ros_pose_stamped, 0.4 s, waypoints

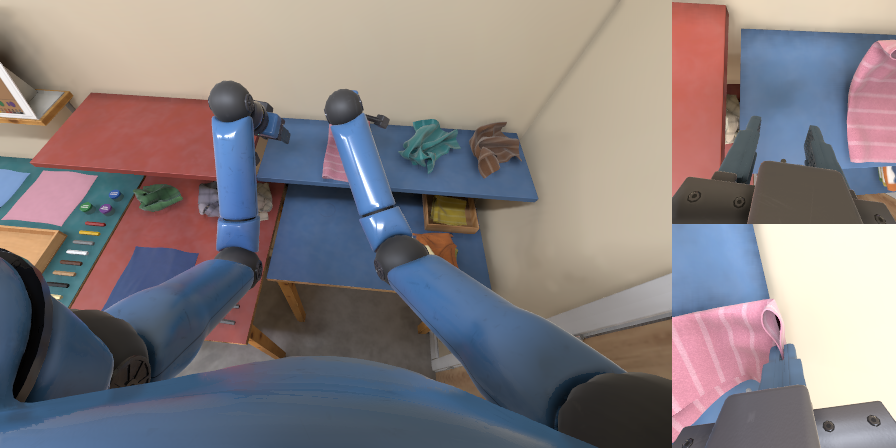R 758 46 1242, 77 0 -64, 64 0 77, 3. L 661 227 1237, 56 -10 -82, -17 -98 0, 49. Base. Camera 99 8 1754, 51 6 -86, 11 -99 0
right_pose: {position: {x: 0.7584, y: 0.0455, z: 1.2417}, orientation: {x: 0.640, y: 0.642, z: 0.299, w: 0.299}}
right_gripper: {position: 0.0027}
left_pose: {position: {x: 0.6607, y: 0.2271, z: 1.2366}, orientation: {x: 0.951, y: -0.084, z: 0.296, w: 0.025}}
left_gripper: {position: 0.0489}
base: {forward: 0.0000, left: 0.0000, turn_left: 0.000}

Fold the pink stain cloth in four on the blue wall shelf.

right_pose: {position: {x: 0.7261, y: 0.0446, z: 1.2265}, orientation: {x: 0.644, y: 0.635, z: 0.300, w: 0.303}}
right_gripper: {position: 0.0003}
left_pose: {position: {x: 0.6602, y: 0.2270, z: 1.2368}, orientation: {x: 0.951, y: -0.084, z: 0.296, w: 0.025}}
base: {forward: -0.0001, left: 0.0000, turn_left: 0.000}
